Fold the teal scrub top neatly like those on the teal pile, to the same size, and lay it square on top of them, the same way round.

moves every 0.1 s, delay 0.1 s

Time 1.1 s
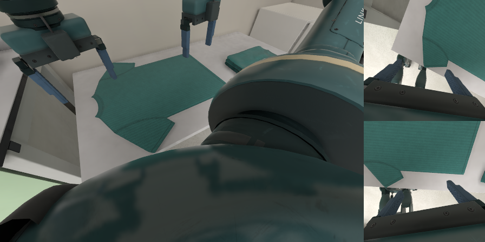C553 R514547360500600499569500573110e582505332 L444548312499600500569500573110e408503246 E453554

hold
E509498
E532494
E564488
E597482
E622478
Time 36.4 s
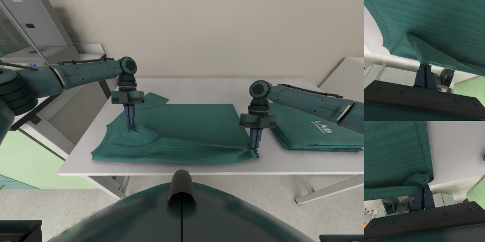C545 R570603315500582442600500500004e614545287 L448592337500582442600500500003e410535306 E500546

R501505505497500500500 L500517511498500500500
R501505505498500500500 L500517511498500500500
R500505504498500500500 L500516510498500500500
R500506504498500500500e494499506 L500515509498500500500
R500505503498500500500e495496505 L500514508498500500500
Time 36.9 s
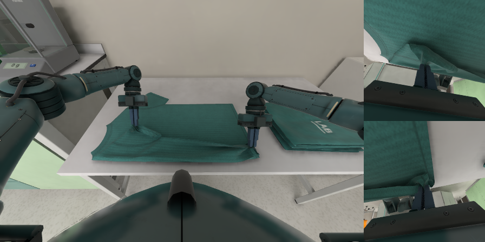C545 R571606317500579439600500500004e611546289 L448600342500579439600500500003e417540309 E500546

R500504503498500500500e495497505 L501514507498500500500
R501504503e496499504 L501513506498500500500
R501503503499500500500 L500510505
L500506503
R500501500 L500502501500500501500
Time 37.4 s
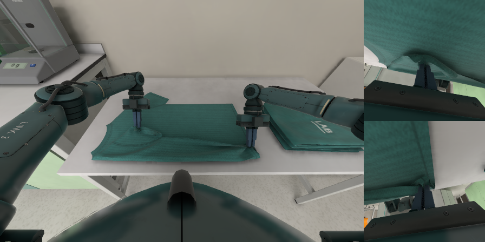C545 R571608319499577436600500500004e608545292 L448607346500577436600499500003e427546311 E500546

hold
hold
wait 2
R500500500499500499511 L499500500500500500512
hold
R500500500500500500500
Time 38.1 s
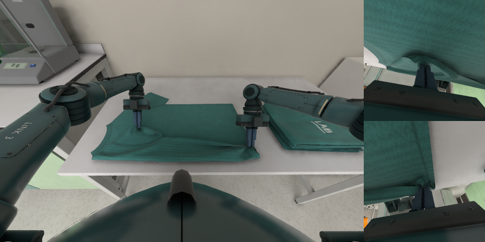C545 R571608319500576436600500500011e608545292 L448607346500577436600500500011e428547311 E500546

hold
hold
hold
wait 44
R500500500500500500515 L500500500500500500515
hold
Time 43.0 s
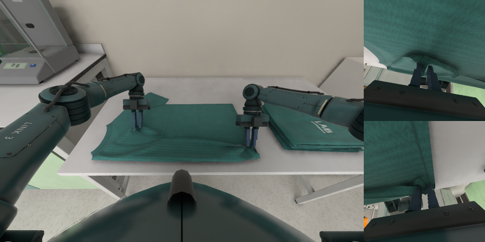C545 R571608319500577436600500500015e608545292 L448607346500577436600500500016e428547311 E500546

hold
hold
R500500500500500500515 L500500500500500500515
hold
hold
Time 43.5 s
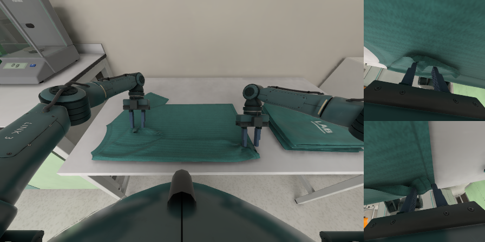C545 R571608319500577436600500500043e608545292 L448607346500577436600500500043e428547311 E500546

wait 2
R500500502501500500500 L501500502501500500500
R500499506504500500500 L501499505504500500500
R500498509506500500500 L500498507506500500500
R500498510507500500500 L499497508507500500500
R500497512508500500500 L500497509508500500500
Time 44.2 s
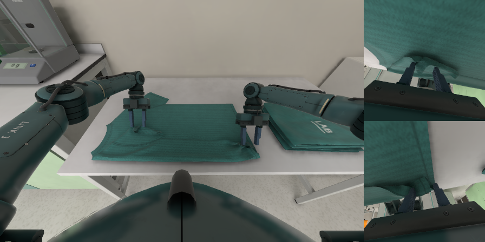C545 R571608322500581441600500500045e609544292 L448607348500581441600500500045e426544311 E500546

R500495513509500500500 L500496510509500500500
R500494514510500500500 L500495510510500500500
R500493514511500500500 L500493511511500500500
R500491515511500500500 L500492511511500500500
R500489516511500500500 L500490512511500499500e487485497
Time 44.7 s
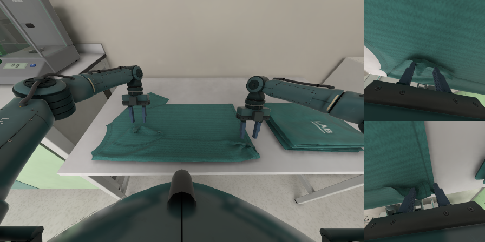C545 R571605328500589455600500500045e610542291 L448604353499589455600500500045e420540310 E500546

R500488515512500500500 L500489512512500500500
R500488515512500500500 L500488511512500500500
R500486514511500500500 L500487510511500500500
R500485514511500500500 L500486510511500500500
R500484513511500500500 L500485510511500500500
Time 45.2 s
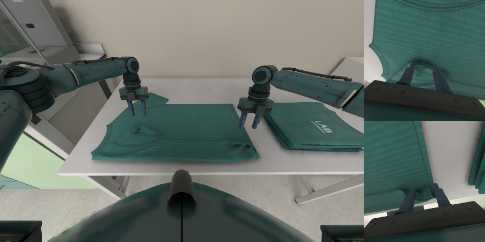C545 R571599337500597475600500500045e613538288 L448598359500597475600500499045e413533307 E500546

R500485512510500500500 L500485509510499500500
R500485511509500500500 L500486508509500500500
R500486510508500500500e503490496 L500487506508500500500
R501487509507500500500e503491496 L500488505507500500500
R500488507506500500500 L499489505506500500500
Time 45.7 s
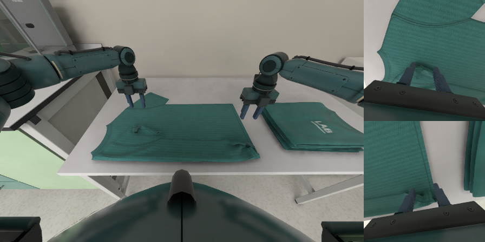C545 R571589344500600495600500500045e615533286 L449589364500600495600500500045e407527304 E500546

R500492504504500500500 L500492504505500500500
R500497502502500500500
hold
R500500500
hold
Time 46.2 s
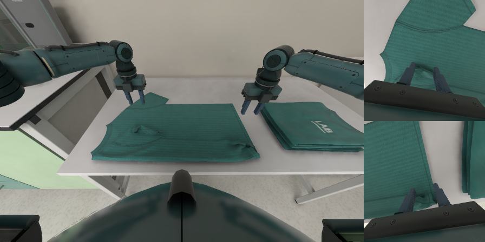C545 R571586345500600500600500500045e616532285 L448586366500600500600500500045e406526303 E500546

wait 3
R500500499
hold
R500500500
hold
R499500498500500500485 L501500498500500500535e499497499
R498500492 L502500489500502500500e493494495
R496501485 L502500480500503500500
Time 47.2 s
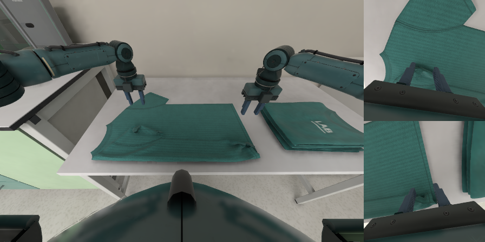C545 R571586345500600500600500500044e616532285 L449587365500600500600500500048e406525303 E500546

R495501480 L502501475500504500500
R494502479 L502501472500505500500
R494503477 L503502470500505500500
R494505476 L504504469500506500500
R494507477 L504506470500506500500
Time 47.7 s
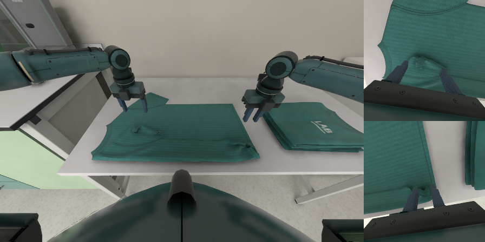C545 R568588334500600500600500500030e620533280 L450588351500600500600500492080e397524297 E500546

R494509478 L504508471500506500500e488499490
R494510479 L504511472499507500500e492500493
R494512481 L503512475499507500500e491503493
R495515484 L503514479500507500500e493505495
R496516486 L504516481500507500500
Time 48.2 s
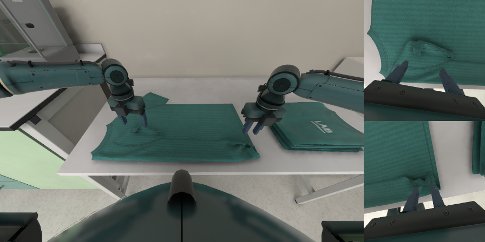C545 R564593322500600500600500500030e623535275 L452593336500600500598500479080e391525292 E500546

R497517488 L504518485500507500500
R496519491 L503518489500507500500
R497519494 L502519492499507500500
R498519496 L502519495500506500500
R499519498 L502518497500505500500
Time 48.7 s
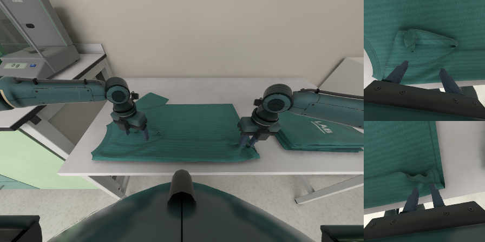C545 R563603316500600500600500500030e624538274 L454603328500600500594500466080e390529292 E500546

R499517500 L502517499500505499500
R499515500 L502516501500504500500
R499513501 L502513502500503500500
R501508504 L502507505
R502502506 L502502509
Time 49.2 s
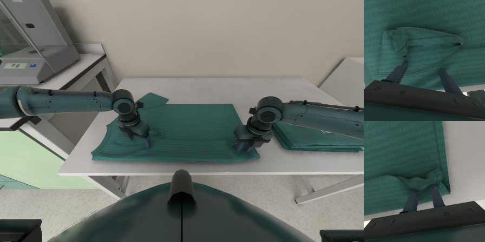C545 R562612316500600500600500500030e623542275 L455612328500600500591500458080e391534294 E500546

R502499507 L503499510e506498505
R503499508 L504500511e509497507
R503500510 L504500513
R503500511 L504500515
R503500511e497496505 L505500516
